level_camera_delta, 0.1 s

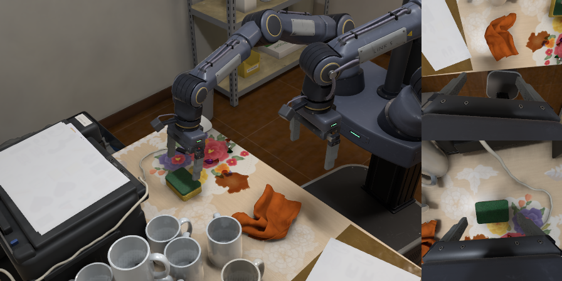R -123 804 879, -16 98 -12, -61 0 80, 110. L 192 672 766, 0 100 0, -50 0 87, 110. Camera 893, -4 64 77, 100 6 0

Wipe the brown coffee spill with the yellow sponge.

R498524499500500500500 L500500500
